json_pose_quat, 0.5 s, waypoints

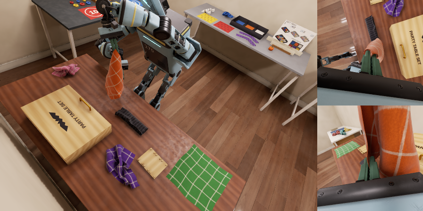R 507 68 244, 52 83 -21, 85 -53 -3, 2. L 545 57 451, 2 42 -91, 86 -47 -20, 2. Base. Camera 1074 667 1005, -57 -29 -76, -63 75 19
{"right": {"position": [0.507, 0.068, 0.244], "rotation": [0.312, -0.686, -0.369, -0.544], "gripper": 0.002}, "left": {"position": [0.545, 0.057, 0.451], "rotation": [0.181, -0.849, -0.483, -0.114], "gripper": 0.002}, "base": [0.000, 0.000, 0.000]}

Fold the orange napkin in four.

{"right": {"gripper": 0.004}, "left": {"gripper": 0.000}}
